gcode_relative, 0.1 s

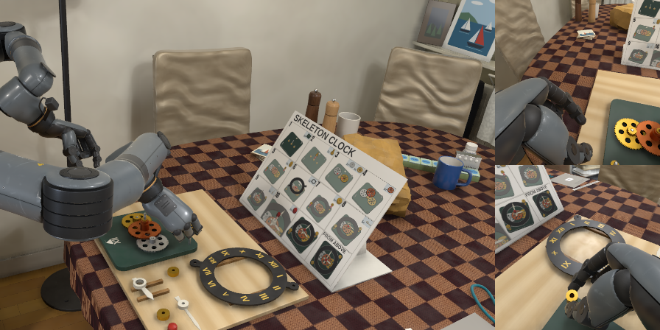R 537 -275 71, 49 25 -84, 19 -97 -17, 2, tips 16 34 123, 25 61 124, 6 44 65, -13 41 59. L 397 -33 153, 18 -51 -84, -87 -48 11, 13, tips 16 -26 123, 25 -67 125, 6 -43 74, -13 -40 67. Base. Camera -12 -1092 736, 59 68 -44, 79 -61 11

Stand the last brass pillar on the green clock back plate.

T1 G91 G1 X0.1 Y-0.1 Z-3.2 A0.0 B0.0 C0.0 S0.0
T2 G91 G1 X0.0 Y0.0 Z0.0 A0.0 B0.0 C0.0 S13.5
